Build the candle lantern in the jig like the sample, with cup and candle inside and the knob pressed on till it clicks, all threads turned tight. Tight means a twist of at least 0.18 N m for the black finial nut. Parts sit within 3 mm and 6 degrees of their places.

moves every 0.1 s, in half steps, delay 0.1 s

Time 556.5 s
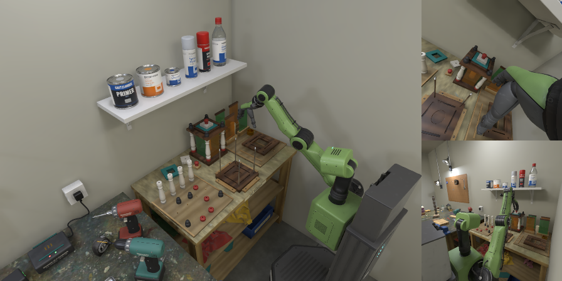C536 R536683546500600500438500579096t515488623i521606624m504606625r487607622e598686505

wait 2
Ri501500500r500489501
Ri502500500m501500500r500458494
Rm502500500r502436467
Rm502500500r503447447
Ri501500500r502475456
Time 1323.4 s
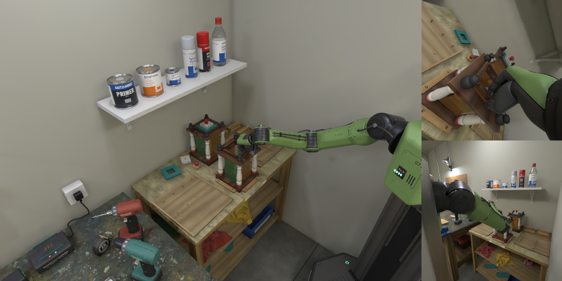C536 R533708516521592534424493565007t516535624i524558625m506557625r490538559e610688502

hold
hold
hold
hold
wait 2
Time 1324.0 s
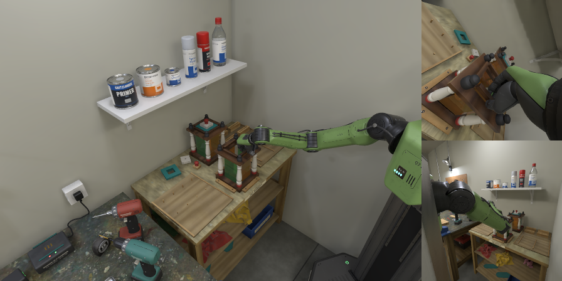C536 R533709516520592534424493565007t516535624i524558625m506557625r490538559e610688502

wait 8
R500500500500500502500
hold
R502500502
hold
R500500500
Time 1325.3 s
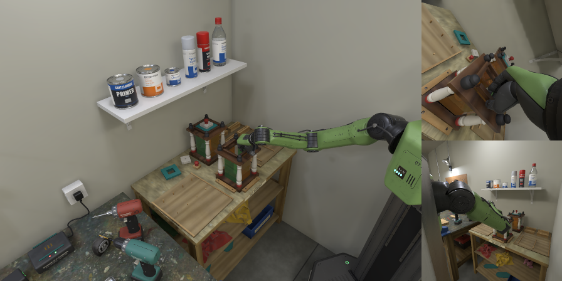C536 R533709516520592534424492565007t516535624i524558625m506557625r490538559e610688502

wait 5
R500500500502498498500
hold
hold
hold
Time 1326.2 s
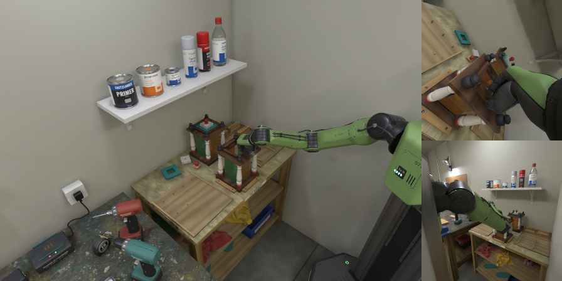C536 R533709516520592535423493564007t516535624i524558625m506557625r490538559e610688502

hold
hold
hold
R500500500
R500504500
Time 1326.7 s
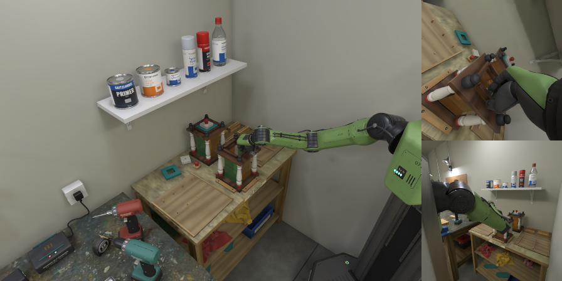C536 R533709516520592535423493564007t516535624i524558625m506557625r490538559e611688502

R500508500e500508500
R500506500500500500500
hold
R500504500i500497499
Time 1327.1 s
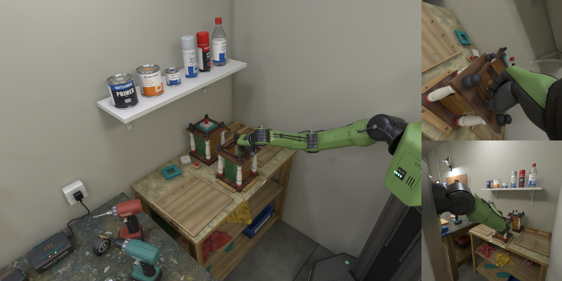C536 R533709516520592535423492564007t516536624i524558625m506557625r490538559e610690502

hold
hold
Rt499500500i499500500m500499500r500502507
hold
Rr500502505
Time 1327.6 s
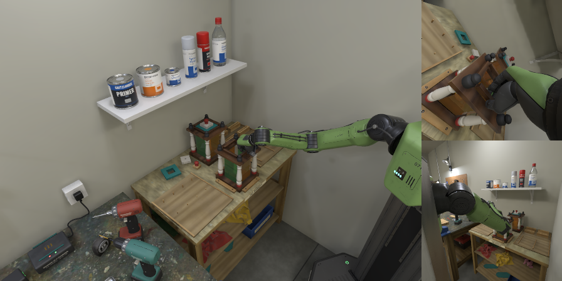C536 R533709516520592535423492564008t516535624i524558625m506557625r490538560e610689502

Rt500502500
hold
hold
hold
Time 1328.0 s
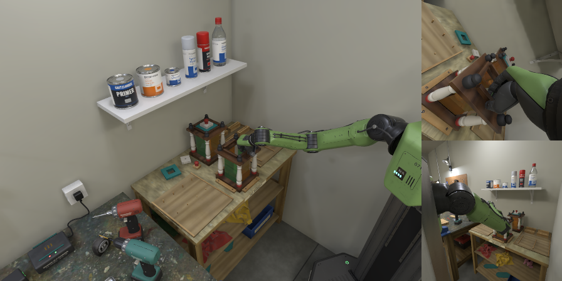C536 R533710516520592535423492564010t515533625i523558625m506558626r490540565e610690502

R500498500
R500496500e502494500
hold
R502498500
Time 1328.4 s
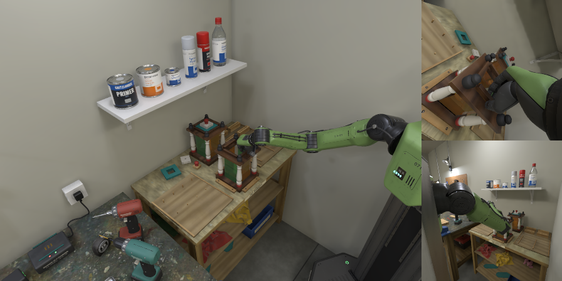C536 R533709516520592535423493564010t515533625i523559625m506558626r490540565e610689502

hold
hold
hold
hold
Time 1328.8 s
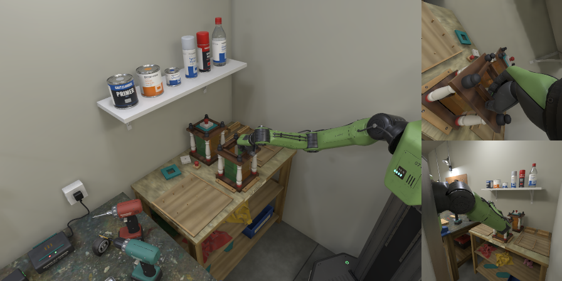C536 R533709516520592535423493564010t515533625i523559625m506558626r490540565e611689502

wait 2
R500500500498502500500
R500498500498504502500
R500498498498504502500
hold
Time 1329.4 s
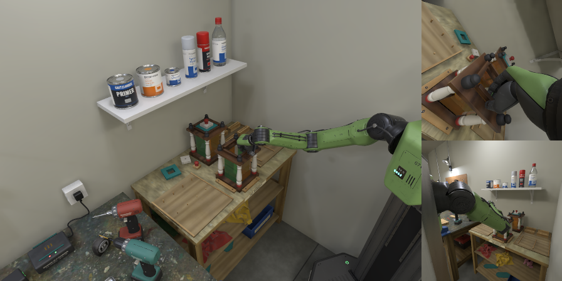C536 R533709516520592534424493565010t515533625i523559625m506558626r490540565e610689502

R500500500
hold
hold
hold
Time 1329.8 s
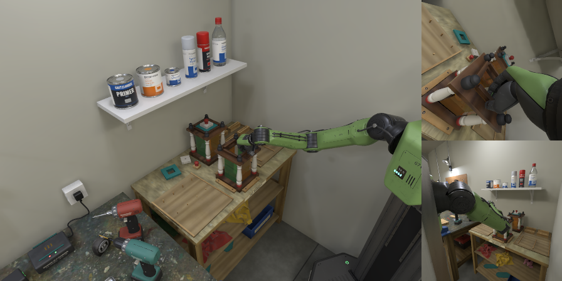C536 R533709516520592533425493566010t515533625i523559625m506558626r490540565e610689502

Rt500507498i500498499m500497498r500500499
Rt501513496i500495498m500494497r500501498
Rt502519494i499492498m499492496r500500497
Rt502518494i499493498r500500497
Ri499493498m499491496r500500497
Rr500500497
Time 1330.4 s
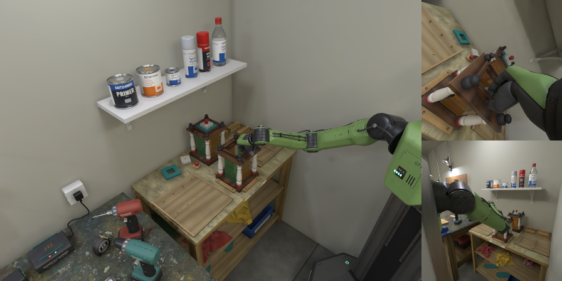C536 R533709516520592533425493566007t515535624i523558625m506557625r490540562e610689502

hold
R500498500500502500500r500501497
R500498500498504500500
R500496500498506502500
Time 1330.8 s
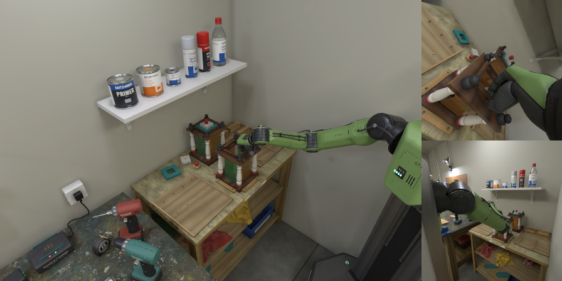C536 R533709516520592533425493566007t515535624i524558625m506557625r490541558e610689502

R500496500498506502500r500501498
hold
hold
hold
hold
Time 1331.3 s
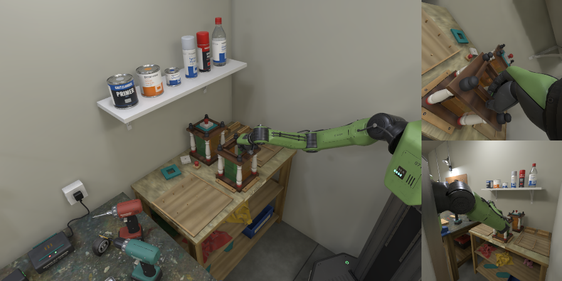C536 R533709516521593531427493568007t515535624i524557625m506557625r490542556e609688501

hold
Rt502513495i499495498m500493497r500501500
Rt502510497i499497499m500495498
Rt501508497i499498499m500496498
Rt501507498r500500501
Rt501506499i500499500m500497499r500499502
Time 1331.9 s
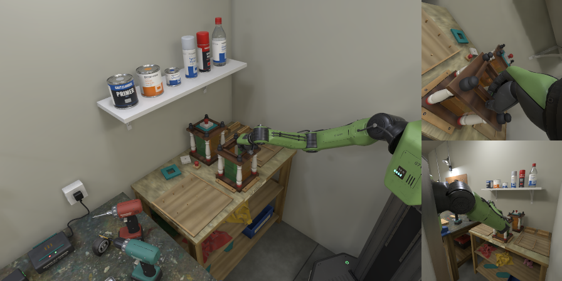C536 R533709516520593531427493568008t515535624i523558625m506558625r490543556e609688501

Rt501505499r500499503
Rt501504499m500498499r500499503
R500500500500502500500i500499500r500499503
R500500500500502502500
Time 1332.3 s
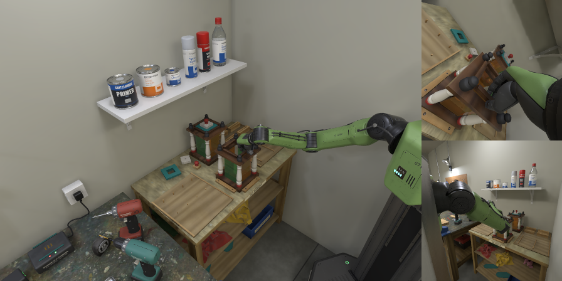C536 R533709516521593531428493569009t516534625i524558626m506558626r490542559e609688501

R500500498500502504500t500504499r500499502
R502498500500502502500
R502498500t500503499r500500502
R500500500500502500500
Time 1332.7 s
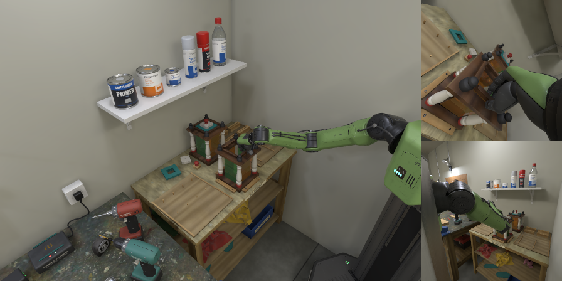C536 R533709516520593531429492570009t515534625i524558626m506558626r490541561e610688502

Rr500500501
hold
hold
Rt501505499
hold
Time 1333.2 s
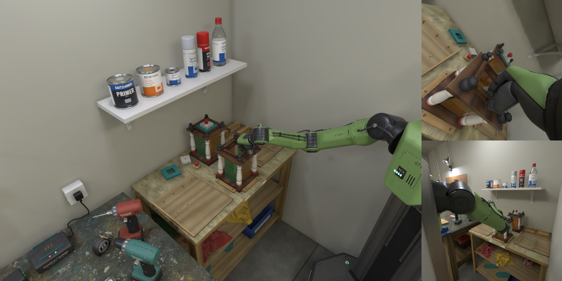C536 R533709516520593530429492570010t515533625i524558626m506558625r490541563e609688502

Rr500500499
hold
hold
R500494500
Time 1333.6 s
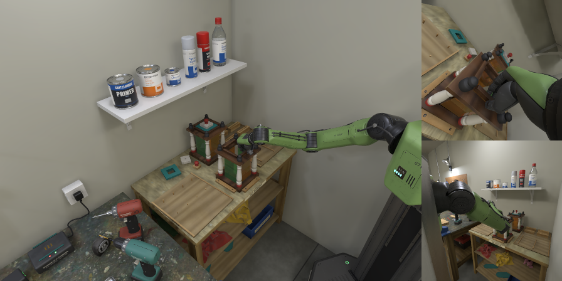C536 R533709516520593530429492570009t515534625i524558626m506558625r490541562e609688502

R500480500e500482500
R500462500e500464500
R500452498e500454500
R502454498e500456500
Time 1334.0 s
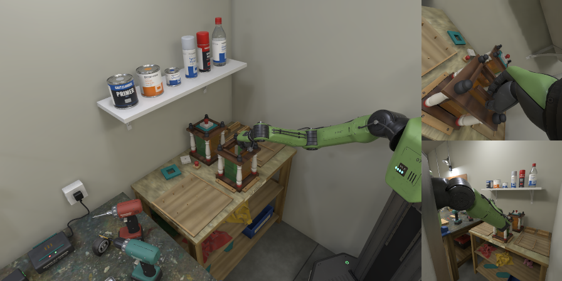C536 R533702516520593530429492570009t515534625i524558626m507558625r490541562e609682502

R502464500e502460500
R500480500e504474500
R500494500
hold
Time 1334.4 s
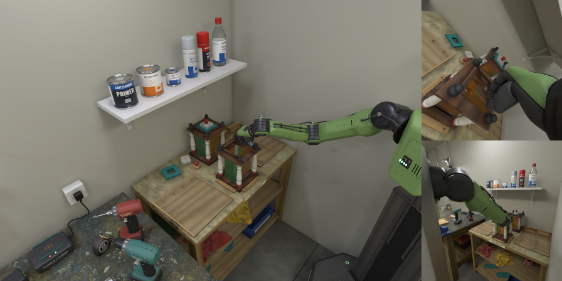C536 R533697516520593530429492570009t515534625i524558626m507558625r490541562e610677502

hold
hold
R500498498502496500500
R500498498504492498500
R500498500504490496500
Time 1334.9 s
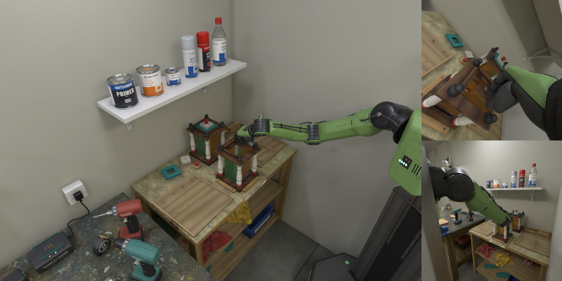C536 R533697516519593531428492569009t516534625i524558626m507558625r490541562e610677502

R500498500504492496500
hold
hold
hold
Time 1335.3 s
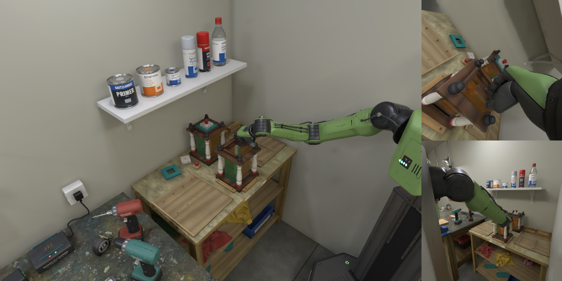C536 R533697516520592534424492565009t516534625i524558626m506558625r490541562e610677502

R502500498500502502500
hold
R500500500
hold
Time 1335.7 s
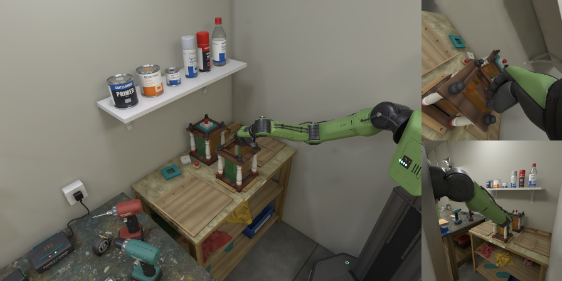C536 R533697516519592534425492566009t516534625i524558626m506558625r490541562e610677502

hold
hold
R502498500500502498500
R502498502
hold
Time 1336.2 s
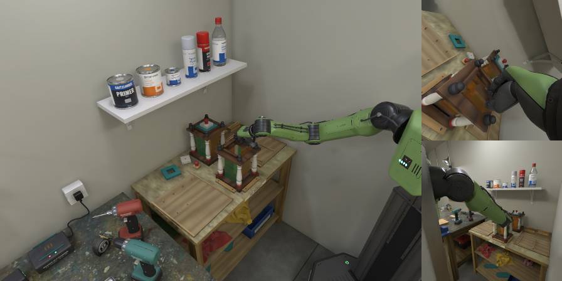C536 R533697516520592534425492566009t516534625i524558626m506558625r490541562e610677502

hold
hold
hold
R500500498
hold
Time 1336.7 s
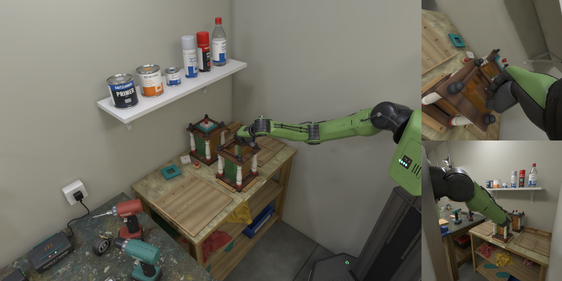C536 R533697516520592533425492566009t516534625i524558626m506558625r490541562e610677502

hold
R500498498
hold
hold
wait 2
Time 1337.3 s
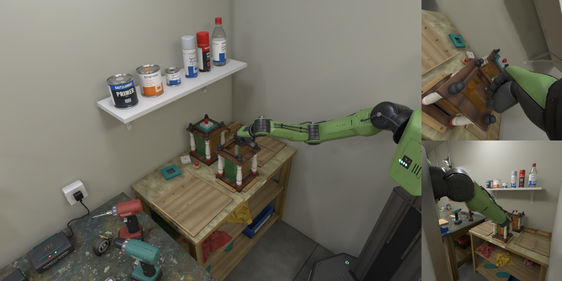C536 R533697516520592533425492566009t516534625i524558626m506558625r490541562e610677502

R500500500500498502500
hold
R500498498
R500498498
hold
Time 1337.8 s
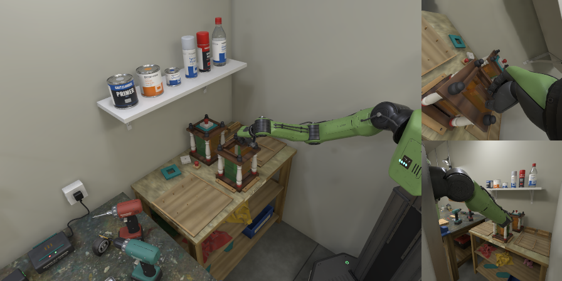C536 R533697516519592534425492566009t516534625i524558626m506558625r490541562e610677502

hold
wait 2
R502500502t501509497i499496498m500496499r500500499
R502500502500502500500t501511497i499495498m500495499r500501497
Rt501512496
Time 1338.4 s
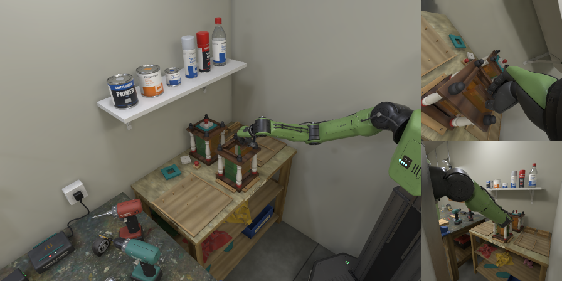C536 R533697516519592534425492566009t516534624i524558626m507558625r490541561e610677502

Rm499494498r500501497
Rr500501497
hold
hold
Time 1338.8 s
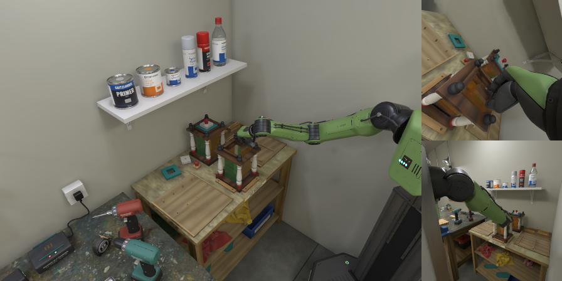C536 R533697516519592533425492566008t516535624i524558625m506558626r490542558e610677502

hold
hold
Rr499499500
hold
hold
Rr500499500
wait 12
R500498498502498500500
R500496498502496500500
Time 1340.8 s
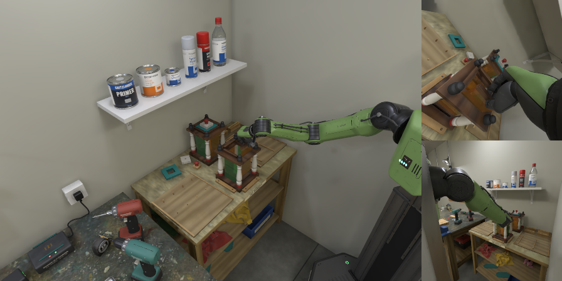C536 R533697516519592533425492566008t516535624i524558625m506558626r489541556e610677502

R500494500502496500500
hold
hold
hold
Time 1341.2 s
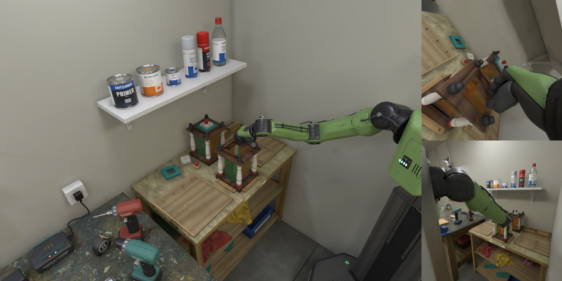C536 R533696516519592535424491564008t516535624i524558625m506558626r489541556e611677503

hold
R500498498
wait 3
R502500500502498500500
R502500498502496502500
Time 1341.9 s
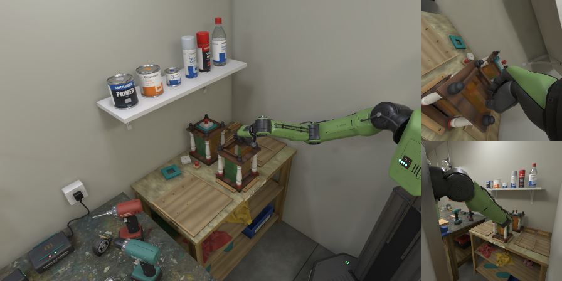C536 R533696516519592535424491564008t516535624i524558625m506558626r489541556e611677502

R502500498
hold
R502500498500498500500
hold
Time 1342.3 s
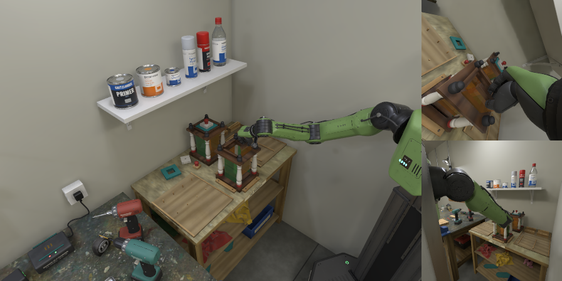C536 R533697516517592536423490563008t516535624i524558625m506558626r489541556e612677503

hold
R500498500500500500500
hold
hold
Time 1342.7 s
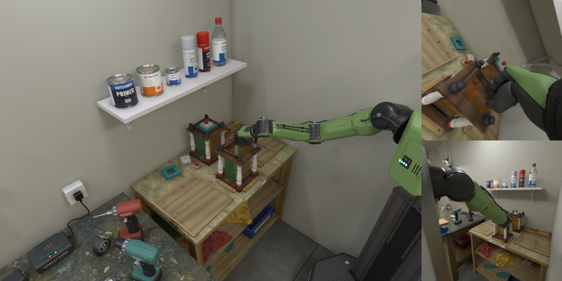C536 R533697515517591537422490562008t516535624i524558625m506558626r489541556e612677503

hold
R500504500
R500518500e500518500
R500534500e500536500
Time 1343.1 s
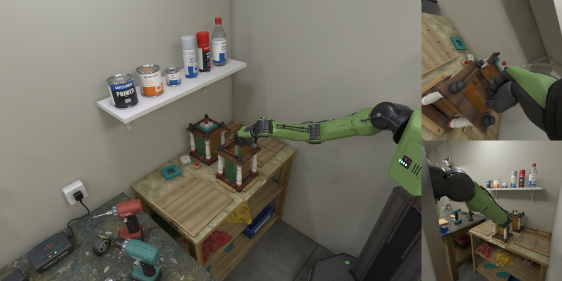C536 R533697516517592537422490562008t516535624i524558625m506558626r489541556e612677503

R500546500e500546500
R500544500e500544500
R500536498e498540500
R500518498e498524500
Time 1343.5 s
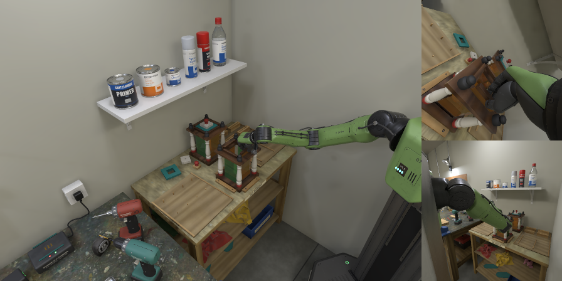C536 R533707516517591537422490562008t516535624i524558625m506558626r489541556e612686503

hold
hold
hold
hold
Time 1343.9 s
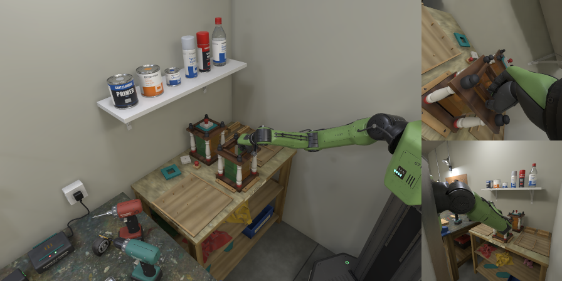C536 R533708515517591537422490562008t516535624i524558625m506557626r489541556e612688503

hold
R502504500
R502508498e500508500
hold
